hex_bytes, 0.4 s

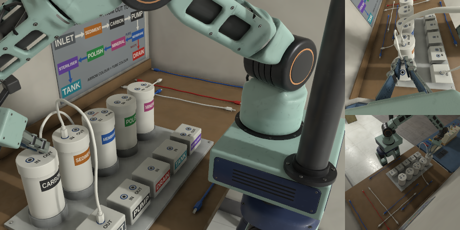R -294 421 631, 17 72 68, 97 0 -24, 14. Base. Camera 626, 0 48 88, 100 -1 0

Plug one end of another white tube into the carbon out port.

7FE7F47FD800800800CEF800800800
